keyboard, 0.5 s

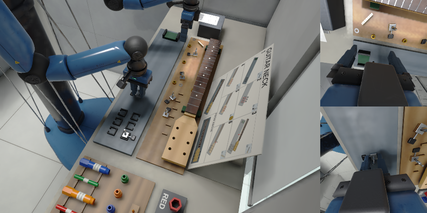R -60 698 555, 0 100 0, 92 0 -39, 24. L 145 654 884, 0 100 0, -33 0 -94, 94. Base. Camera 742, 3 82 57, 100 -3 0

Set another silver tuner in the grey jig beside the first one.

R> x22
